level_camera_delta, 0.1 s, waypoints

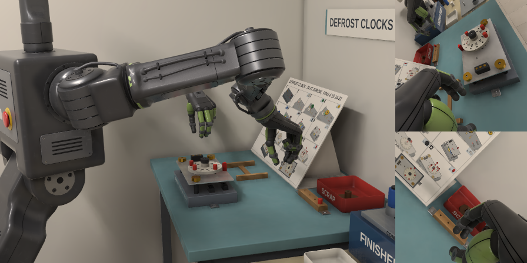R 208 384 1228, 2 100 0, 91 -2 41, 19, tips 15 30 124, 24 64 126, 7 64 125, -10 40 66, -22 39 60. L -8 383 1551, 1 100 1, -49 0 87, 47, tips 15 -16 124, 23 -78 126, 6 -78 125, -10 -41 66, -22 -39 60. Base. Camera 514, -1 24 97, 100 3 0

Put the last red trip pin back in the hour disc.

R580520460502512501501t500500501i500501500m500501500r500500500l500500500 L500500501500501500501t500500500i500500500m500500500r500500500l500500500 B500500500
